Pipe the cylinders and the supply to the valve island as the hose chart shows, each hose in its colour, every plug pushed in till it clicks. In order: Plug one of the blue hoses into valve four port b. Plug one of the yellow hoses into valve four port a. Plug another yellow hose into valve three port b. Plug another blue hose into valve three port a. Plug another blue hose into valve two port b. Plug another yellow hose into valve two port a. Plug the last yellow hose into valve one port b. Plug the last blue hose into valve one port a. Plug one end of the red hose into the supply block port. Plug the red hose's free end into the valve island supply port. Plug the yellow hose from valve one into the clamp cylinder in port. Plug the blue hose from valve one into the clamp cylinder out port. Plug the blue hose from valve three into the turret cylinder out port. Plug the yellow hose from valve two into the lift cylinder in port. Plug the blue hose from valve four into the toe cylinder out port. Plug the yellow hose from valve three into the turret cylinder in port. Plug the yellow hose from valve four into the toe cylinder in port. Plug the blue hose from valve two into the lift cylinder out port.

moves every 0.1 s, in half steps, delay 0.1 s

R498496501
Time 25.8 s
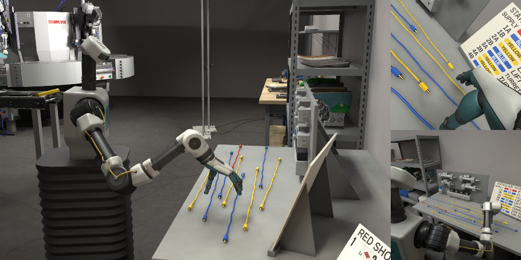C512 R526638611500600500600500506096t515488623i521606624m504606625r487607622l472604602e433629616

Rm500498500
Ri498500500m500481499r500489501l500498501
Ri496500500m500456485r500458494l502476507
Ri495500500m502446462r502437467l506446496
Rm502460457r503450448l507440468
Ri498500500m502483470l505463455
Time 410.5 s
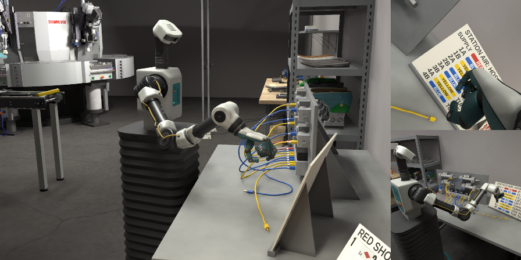C512 R561609601516595473596479483013t517527606i518567608m506543574r490540566l479539559e479604664

hold
hold
hold
hold
hold
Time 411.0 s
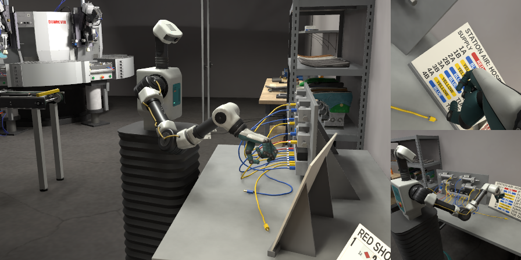C512 R562610600516595474596479483013t517527606i518567608m506543574r490540566l479539559e479604664

R489524485506512501500
R481552470512522501500
R476564465516528502500
R477560467517532504500
R481556470517534504500
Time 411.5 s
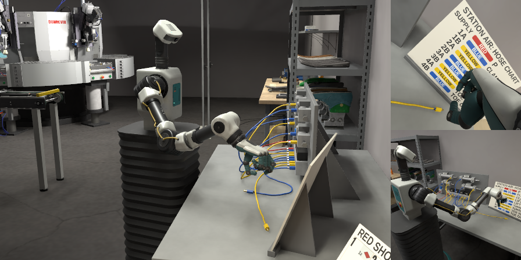C512 R558621594511597480593483466013t517527606i518567608m506543574r490540566l479539559e478605664

R482556475517534504500
R482562475518534502500
R482568475516534502500
R486570482512526503500
R488568489508518502500
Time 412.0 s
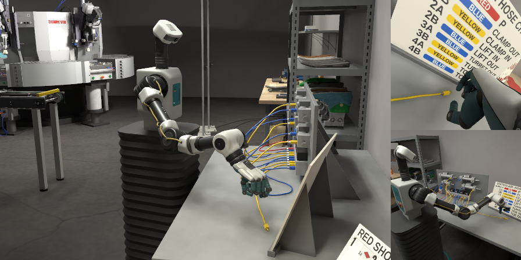C512 R553638587504600495578494438013t517527606i518567608m506543574r490540566l479539559e482604665

R493542496504510501500
hold
hold
hold
hold
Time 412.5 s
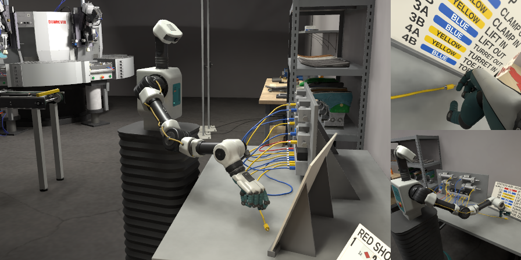C512 R552646585503600498574496433013t517527606i518567608m506543574r490540566l479539559e484603666

hold
Rt504502501i499503502m500500502
Rt525514503i499521509m499499515r500499504l500500502
Rt542532495i501546507m498528545r498509534l500500514
Rt543549482i506562492m498581543r494550554l493523540
Rt521555470i510552480m499601513r493595531l481566536
Rt495548469i508524487m500575486r494593495l481576512
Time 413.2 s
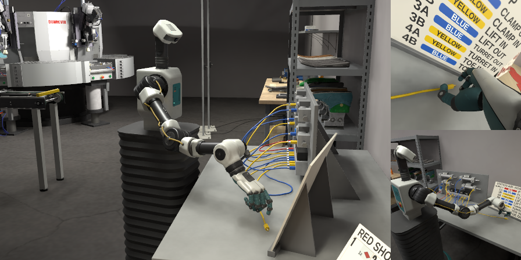C512 R552646585503600498575496433030t567566599i520625611m504597627r486567616l477548592e484603666

Rt487528481i504508493m501531482r498555477l487558485
Rt493510492i502500499m500506495l497523485
Rt499497505i502493506m500475514r501494505l500505495
Rt494489514i502486512m500420512r503445522l503478513
Rt485482518i502476518m501398472r506403498l512435510
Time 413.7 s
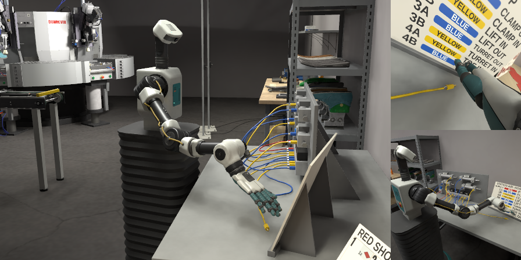C512 R552646585503600498575496433023t559602575i527638602m504641613r483642601l459620588e484603666

Rt477481513m501427444r506411454l518422476
Rt481487507m501473451r508453442l513446453
Rt489494502i500492503r502492463l508484459
Rt496497502i500495502m500500493r499501487l502500483
Rt500498500m500501495r500501495l501501495
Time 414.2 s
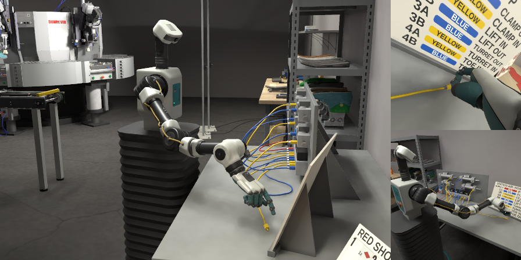C512 R552646585503600497574496433000t533580594i529611620m506539569r490537562l478537557e484604666

R500506502t500498500r500500497
R500522502
R500532502
R499534504
R499526504
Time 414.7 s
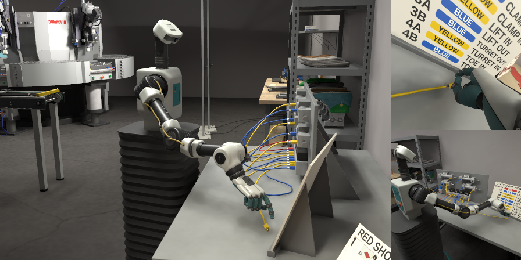C512 R552651585503600498575496433000t532578594i529610621m505540564r490538559l478537554e485603667

R497522503
R497516503
R497512503
R499506504
R499502504
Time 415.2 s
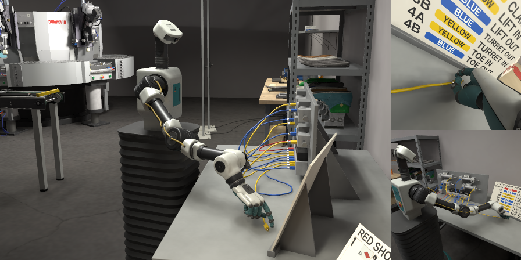C512 R552658585503600498575496433000t532578594i529610621m505540564r490538559l478537554e486603667

R490498506
R478496507
R465496510
R462496511
R470492511
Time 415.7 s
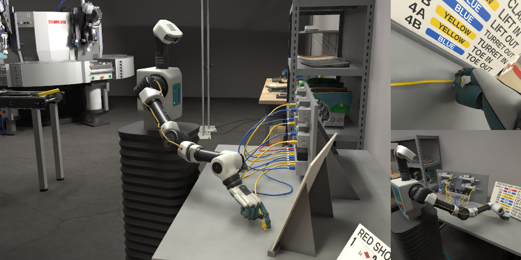C512 R548658586503600497574496433000t532578594i529610621m505540564r490538559l478537554e481607667

R484488506
R497476503
R506462501
R506444501
R501428502
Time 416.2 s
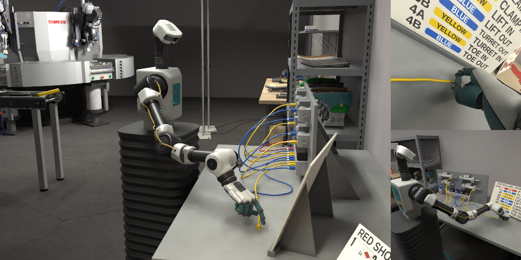C512 R545655587503600497574496433000t532578594i529610621m505540564r490538559l478537554e476609667

R498436501
R497466503
R499490504
hold
hold
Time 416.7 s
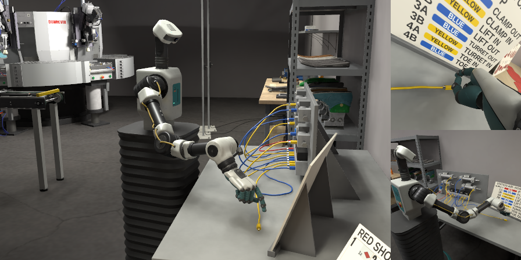C512 R545644587503600497574496433000t532578594i529610621m505540564r490538559l478537554e475608665

Rt500498502i499500500
Rt499485515i496499501m500501501
Rt494454531i491498502m500502505r500500502l500500501
Rt488427527i489496502m501501506r500501503l500501503
Rt487434514m501502507r500502506l501500503
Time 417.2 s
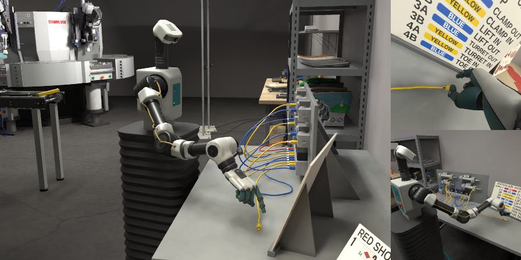C512 R546644587503600498575496433011t530549619i522609623m505541567r490538560l478537555e475608665

Rt488454499i495497501m501502505l501501504
Rt493477495m500502504r500502504
Rr500501502l500501501
Rl500501501
R502492500495496505500t500514501i500489502
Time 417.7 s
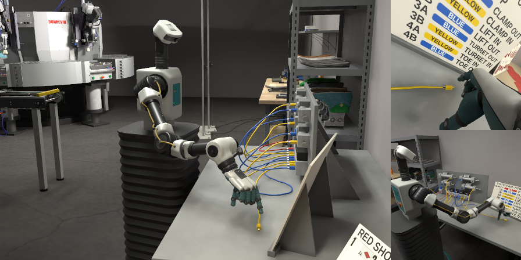C512 R545644586503600498575496433071t515489623i515605624m506543574r490540566l479539559e475608665

R509484496483488510500t500518498
R516480496476482514500t500516494i500487498
R516484494471482517500t500513486i500489492
R515490491471482517500t500510486i500488485
R514494493471480517500t501512490i501489485
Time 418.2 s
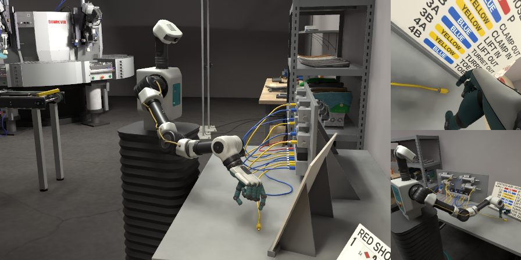C512 R549642584492597477584494446035t516513611i515583617m506543575r490540566l479539560e481607667

R512494493471480515500t501512495i501490490
R512498495473482516500t501508498i501490496
R512498493473482518500t500503499i500494499
R514500495471480517500i500495500
R512504495471480515500t500499500i500496500
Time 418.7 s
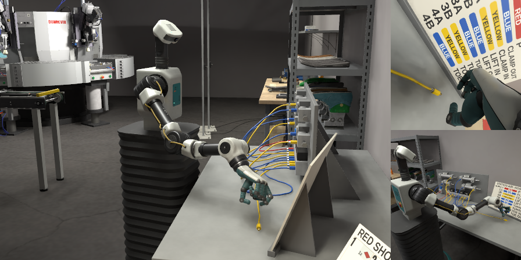C512 R552641580484586452593496463018t516524606i517570607m506543575r490540566l479539560e485608671

R511508497471480515500t500501500
R509508496471482517500t501503500i500498500
R507512498471482517500t500501500
R506518500473482516500t501506498i501493498m500500498r500500498l500500498
R504524499476482514500t500501499i500498499m500500499r499500500l500500499
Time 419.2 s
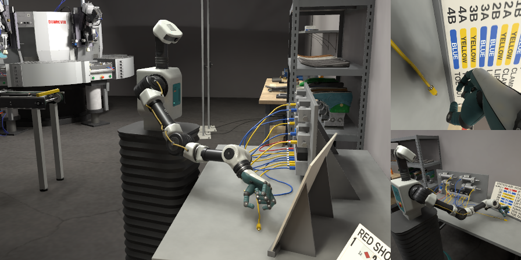C512 R555645577483568429598503479013t517526606i518565607m506543574r490540566l478539560e487611675

R502522500481488510500t501506498i501494498m500500498r500500498l501500498
R500510502491494504500t500499501i499503501m500500501r500500501l501500501
hold
R500494502l500500501
R499496504
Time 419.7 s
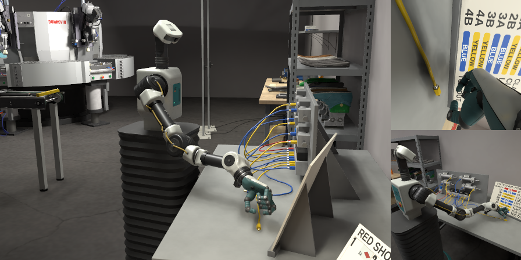C512 R555648577484561423599506485011t517528606i517565607m506543574r490540566l479539559e487612676

R499506504
R497526505
R497542505
R497544505
R499536504
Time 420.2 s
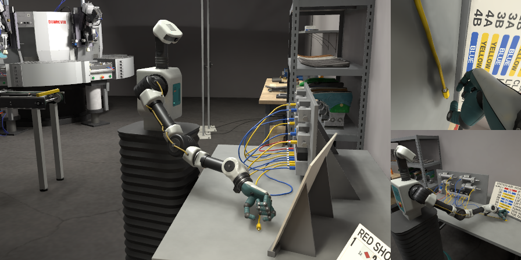C512 R555655577484562423599506484012t517527606i517566607m506543574r490540566l479539559e487612677

R497530503
R499518504
hold
Ri500501501
R497500503
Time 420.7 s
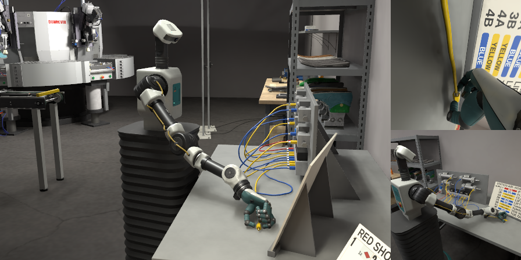C512 R555660577484561423599506484012t517527606i517566607m506543574r490540566l479539559e490611677

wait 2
Rt500505501i500496501
hold
Rt500504500i500495500
Rt500502500i500495500
Ri500495500
